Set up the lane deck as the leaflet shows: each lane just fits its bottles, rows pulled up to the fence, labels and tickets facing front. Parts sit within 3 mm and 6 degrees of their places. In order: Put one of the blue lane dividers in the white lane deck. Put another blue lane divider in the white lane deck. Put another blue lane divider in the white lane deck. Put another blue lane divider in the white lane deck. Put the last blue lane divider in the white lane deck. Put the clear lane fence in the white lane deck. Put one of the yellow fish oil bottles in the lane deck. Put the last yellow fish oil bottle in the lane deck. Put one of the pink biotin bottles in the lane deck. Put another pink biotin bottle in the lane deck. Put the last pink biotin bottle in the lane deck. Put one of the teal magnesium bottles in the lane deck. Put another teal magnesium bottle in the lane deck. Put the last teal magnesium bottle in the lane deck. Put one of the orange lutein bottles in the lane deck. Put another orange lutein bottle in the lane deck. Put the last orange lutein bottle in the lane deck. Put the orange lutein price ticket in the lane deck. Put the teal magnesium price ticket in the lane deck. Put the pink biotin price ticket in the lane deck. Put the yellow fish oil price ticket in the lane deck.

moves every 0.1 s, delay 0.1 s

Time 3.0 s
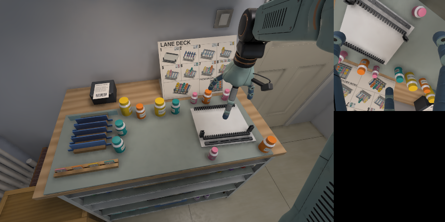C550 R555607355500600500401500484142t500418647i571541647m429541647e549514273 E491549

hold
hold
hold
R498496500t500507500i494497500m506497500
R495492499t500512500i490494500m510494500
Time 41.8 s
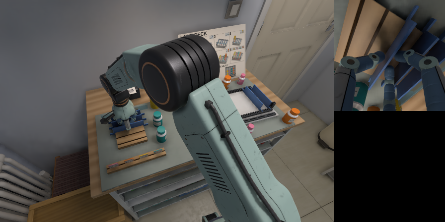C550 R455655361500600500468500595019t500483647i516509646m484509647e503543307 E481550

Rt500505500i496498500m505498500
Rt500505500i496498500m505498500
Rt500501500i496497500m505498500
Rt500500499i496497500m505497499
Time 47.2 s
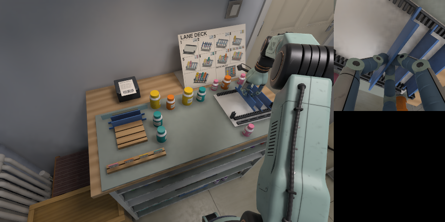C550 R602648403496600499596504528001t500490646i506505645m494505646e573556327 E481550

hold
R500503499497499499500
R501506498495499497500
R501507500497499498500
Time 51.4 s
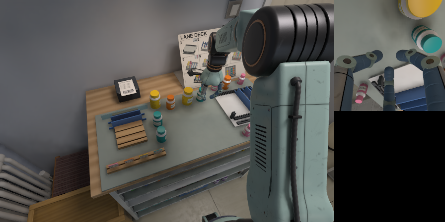C550 R543637389499600499562501578027t500479647i519511646m481510646e544533313 E481550

R447499488500480500500
R446500488500480501500
R446500488500480501500
R446500487500480500500
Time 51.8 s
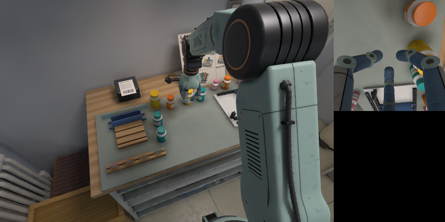C550 R520637384500600499536501593027t500479647i519511646m481510646e534532310 E481550

R447500488500481500500
R447500488500481501500
R447501488500480501500
R447501488500480501500
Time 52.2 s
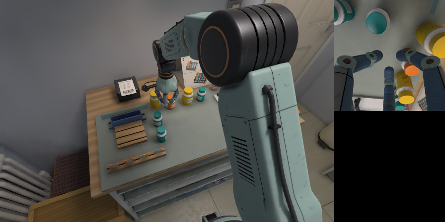C550 R496637379501600499506501600027t500479647i519511646m481510646e525533308 E481550

R446502488500481501500
R446504488500483501500
R447507488501486501500
R450511489501490501500
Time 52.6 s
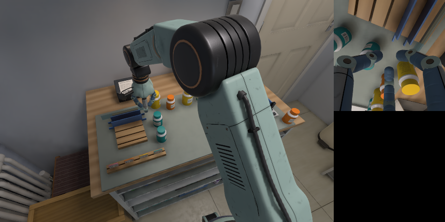C550 R472638373500600499478501598027t500479647i519511646m481510646e514537308 E481550

R459514491500494500500
R469516493500497500500
R481515496500499501500
R491511498
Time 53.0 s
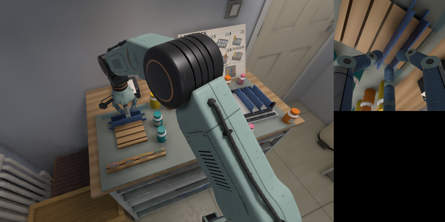C550 R454644369501600500468500595027t500479647i519511646m481510646e504544308 E481550

R497506500
hold
hold
hold
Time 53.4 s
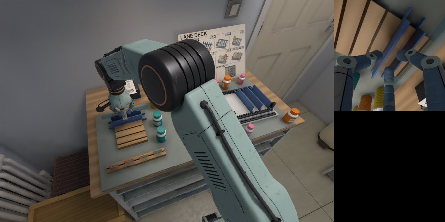C550 R451647369500600500468500595027t500479647i519511646m481510646e502546309 E481550

R501509501
R502517501
R501519501
R500516501
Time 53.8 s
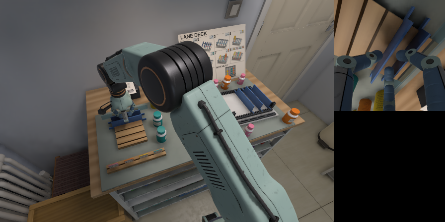C550 R452652369500600500468500595027t500479647i519511646m481510646e502548310 E481550

R500509500
hold
R500500500
Rt500505500i496498500m504498500
hold
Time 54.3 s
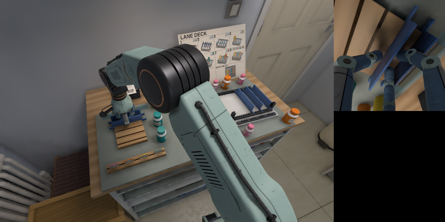C550 R452655369500600500468500595027t500479647i519511646m481510646e501549311 E481550

Rt500505500i496498500m504498500
Rt500505500i496497500m504498500
Rt500505500i496497500m504498500
Rt500505500i496497500m504498500
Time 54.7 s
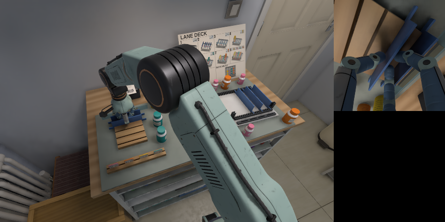C550 R452655369500600500468500595017t500485647i514508647m485508646e501549311 E481550

Ri495498500m504498500
Rt500500499i495498500m504498500
Rt500499499i495497500m504498500
Ri495497500m505497500
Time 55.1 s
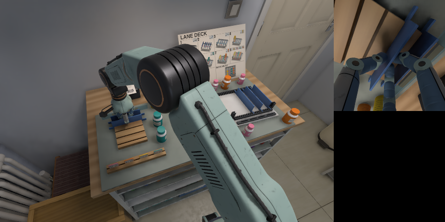C550 R452655369500600500468500595008t500487647i510506647m490506647e501549311 E481550

Ri495497500m505497500
Ri499499499m503498500
Rt500505498i494496496m505497496
Rt500509496i489493492m510494492
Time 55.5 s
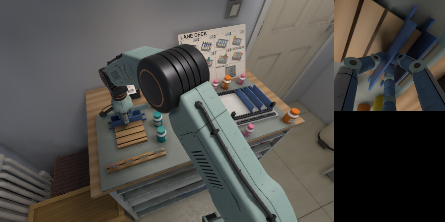C550 R452655369500600500468500595004t500486647i507504648m493504648e501549311 E481550

Rt500512494i485492490m513493490
hold
hold
R500493500t500510495
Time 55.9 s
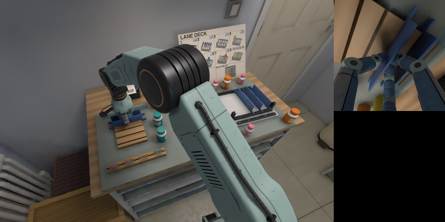C550 R452655369500600500468500595001t500488646i505503646m494503646e501549311 E481550

R500485500
R501475500
R505467501
R518464504500502500500
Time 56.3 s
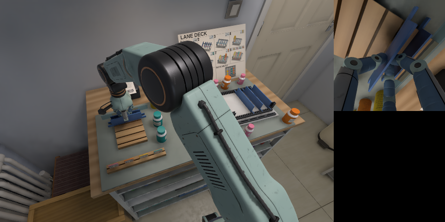C550 R452649369500600500468500595001t500488646i505503646m494503646e502547310 E481550

R531466507500505500500
R542470509499509500500
R548477510499513499500
R551483511499516499500
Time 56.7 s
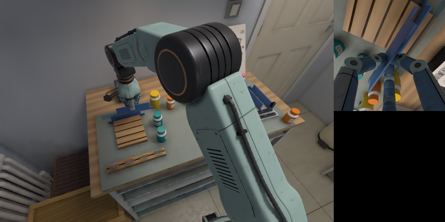C550 R464634372499600500475500597001t500488646i505503646m494503646e511537306 E481550

R553486512499519499500
R554489512499520500500
R553490512500520500500
R553493511500521499500
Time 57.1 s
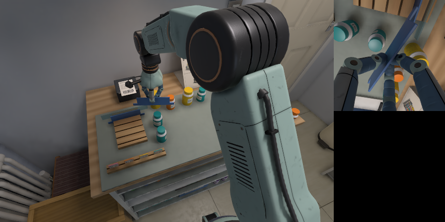C550 R487628377499600499502501600001t500488646i505503646m494503646e523531305 E481550

R553495511499521499500
R554496512499521499500
R554498512499520499500
R554500512500520500500
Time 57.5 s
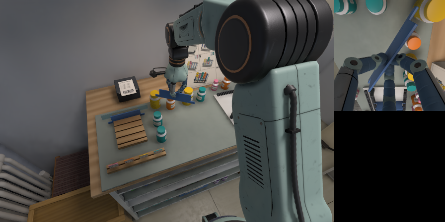C550 R511625382499600498533502594001t500488646i505503646m494503646e532528305 E481550

R554501512500521500500
R554502512499520499500
R554503512499520499500
R554505513500521500500
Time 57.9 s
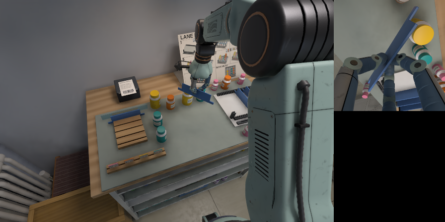C550 R534626387498600498560503580001t500488646i505503646m494503646e541529308 E481550

R553507512500521500500
R554508512500521500500
R552510512500520500500
R553514512500519499500
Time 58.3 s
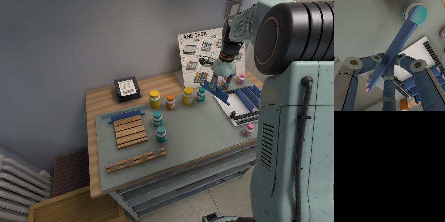C550 R555628391497600498580504560001t500488646i505503646m494503646e550533313 E481550

R552517512500517499500
R549520511500514500500
R545524510501510500500
R536527508501506499500
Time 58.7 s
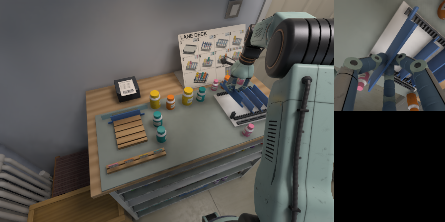C550 R581636397496600498594505534001t500488646i505503646m494503646e561541320 E481550

R524526505500503499500
R511521503
R503515501
R500508500501500500500
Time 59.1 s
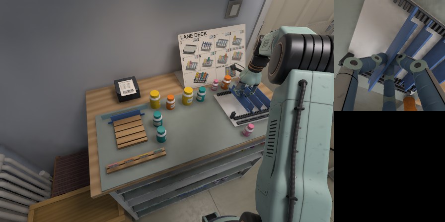C550 R592646399496600498596504528001t500488646i505503646m494503646e567550325 E481550

hold
hold
hold
R500502500500500496500
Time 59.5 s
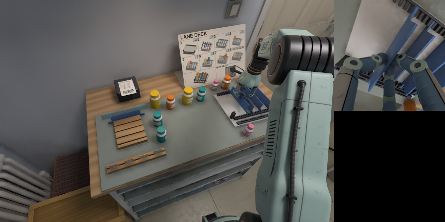C550 R592649399496600499596504528001t500488646i505503646m494503646e567550325 E481550

R501505501499500492500
R500507501499500494500
R500506501
R500505501
